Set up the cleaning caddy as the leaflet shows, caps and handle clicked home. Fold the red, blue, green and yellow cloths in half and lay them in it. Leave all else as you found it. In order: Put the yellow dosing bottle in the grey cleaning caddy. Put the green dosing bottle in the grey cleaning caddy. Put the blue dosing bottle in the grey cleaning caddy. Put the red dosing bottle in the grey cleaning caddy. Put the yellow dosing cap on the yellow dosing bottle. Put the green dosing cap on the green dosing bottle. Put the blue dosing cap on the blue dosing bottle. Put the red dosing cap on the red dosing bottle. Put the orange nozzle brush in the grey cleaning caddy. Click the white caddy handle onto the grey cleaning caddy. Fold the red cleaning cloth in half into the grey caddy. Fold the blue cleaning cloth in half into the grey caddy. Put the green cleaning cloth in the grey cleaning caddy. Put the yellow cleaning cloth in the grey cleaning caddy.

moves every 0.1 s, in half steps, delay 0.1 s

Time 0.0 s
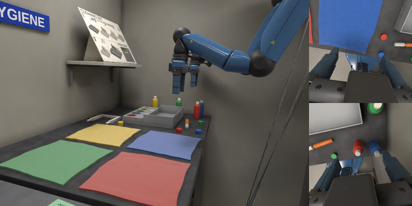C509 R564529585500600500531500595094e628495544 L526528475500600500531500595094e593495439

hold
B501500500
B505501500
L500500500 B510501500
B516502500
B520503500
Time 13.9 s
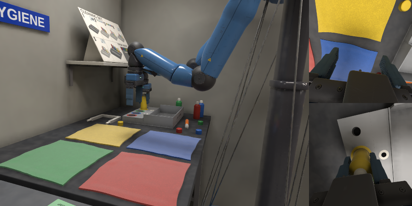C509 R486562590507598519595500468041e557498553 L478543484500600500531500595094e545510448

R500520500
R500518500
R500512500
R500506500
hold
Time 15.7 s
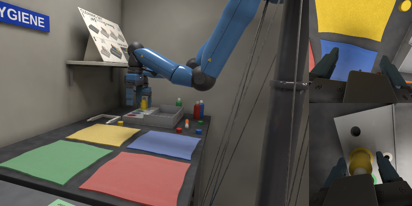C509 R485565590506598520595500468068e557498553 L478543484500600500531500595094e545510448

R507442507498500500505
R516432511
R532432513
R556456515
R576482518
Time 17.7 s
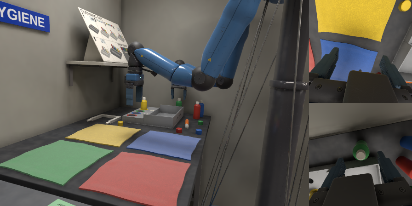C509 R544554607506598519595500468073e599516544 L478543484500600500531500595094e545510448

hold
R502506502
R503514507502500500495
R504528511502498500500
R508540513
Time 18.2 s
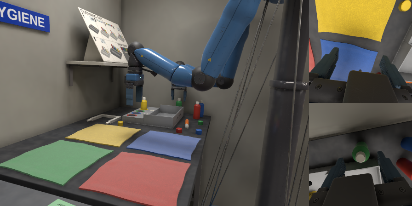C509 R545559609506598520595500469068e599516544 L478543484500600500531500595094e545510448

R508548513500500500497
R505546509500500500496
R501534504
R500520502
R500508500
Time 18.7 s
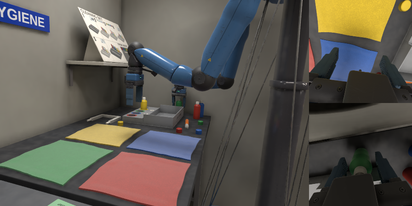C509 R546568611506598520595500469064e600516544 L478543484500600500531500595094e545510448

hold
hold
hold
R500500500500500500495
hold
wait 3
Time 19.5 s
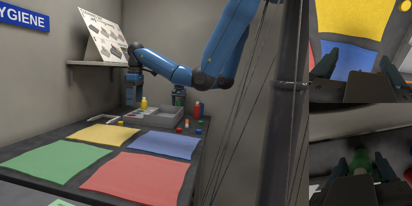C509 R546568610506598520595500469059e600516544 L478543484500600500531500595094e545510448

R502498500500500500495
hold
R500500500500500500495
hold
R500500500500500500495
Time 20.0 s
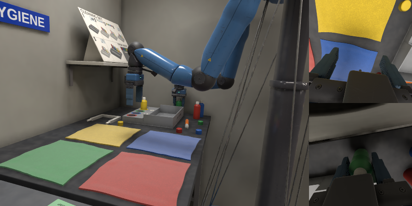C509 R546568611506598520595500469049e600516544 L478543484500600500531500595094e545510448

hold
R500500500500500500495
hold
R500500500500500500495
hold
R500500500500500500495
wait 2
R500490498
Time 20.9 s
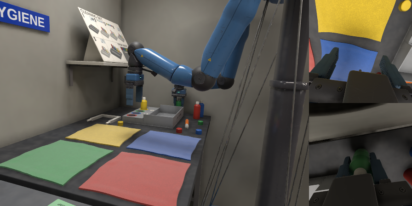C509 R546568611506598520595500469041e600516544 L478543484500600500531500595094e545510448

R500476498
R500458498
R498440498
R496424497
R493420493
